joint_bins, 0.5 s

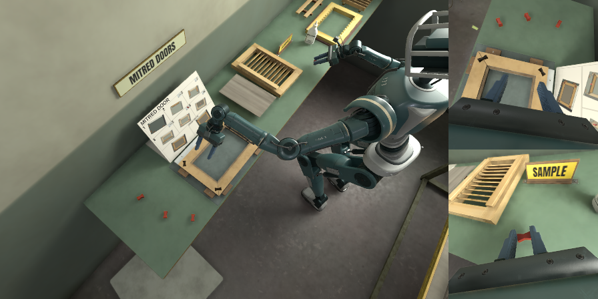R joints 24 38 -32 110 -133 55 -1, 529 -130 43, 60 51 -61, 65 -76 0, 27. L joints 51 69 -33 57 -148 94 81, 393 754 125, -16 56 -81, 96 27 0, 61. Torso joints 277. Base. Camera -43 976 1131, 35 -27 -90, -59 -80 1

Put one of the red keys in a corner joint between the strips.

135 129 131 134 131 138 133 0 128 128 128 128 128 128 128 142 128 128 128 128
